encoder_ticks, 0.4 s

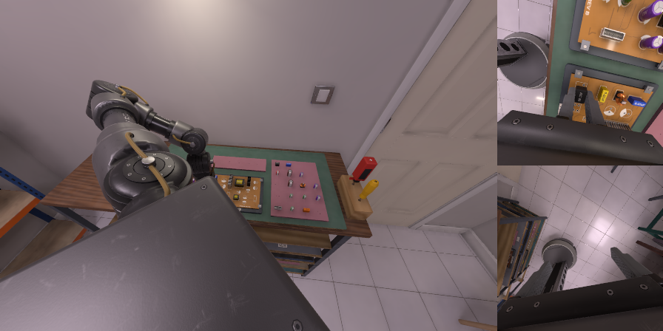R joints -25 136 24 109 -66 35 137, 451 -444 385, 0 0 -100, 0 -100 0, 110. L joints 78 96 -117 133 -58 -25 77, 200 494 59, 0 0 -100, 67 74 0, 19. Torso joints 838. Base. Head 54 47. Camera 97 65 684, 40 56 -73, 81 -59 0
1762,3595,2327,3286,1295,2448,3604,110,2931,3141,717,3560,1389,1769,2927,19,838,0,0,2048,2662,2578

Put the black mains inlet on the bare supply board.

1761,3596,2327,3286,1295,2448,3604,110,2925,3139,710,3554,1402,1765,2919,0,838,0,0,2048,2660,2578
